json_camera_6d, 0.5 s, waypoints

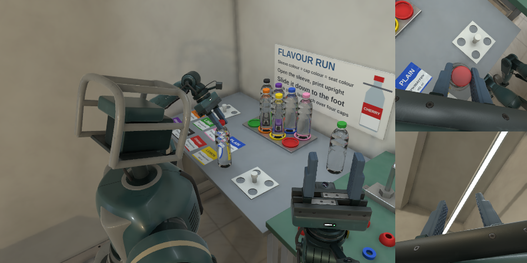R 201 45 416, -12 -85 -52, 97 0 -23, 50. L 96 -30 1119, 58 80 15, -53 51 -68, 30. Base. Camera 788, -13 -84 -53
{"right": {"position": [0.201, 0.045, 0.416], "rotation": [-0.193, 0.534, -0.823, 0.973, -0.002, -0.229], "gripper": 0.050}, "left": {"position": [0.096, -0.030, 1.119], "rotation": [0.623, -0.316, -0.716, -0.525, 0.510, -0.682], "gripper": 0.030}, "base": [0.000, 0.000, 0.000]}

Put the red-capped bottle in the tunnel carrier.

{"right": {"position": [0.200, 0.046, 0.415], "rotation": [-0.193, 0.534, -0.823, 0.973, -0.002, -0.229], "gripper": 0.050}, "left": {"position": [0.111, -0.058, 1.106], "rotation": [0.625, -0.321, -0.712, -0.517, 0.513, -0.685], "gripper": 0.000}, "base": [0.000, 0.000, 0.000]}
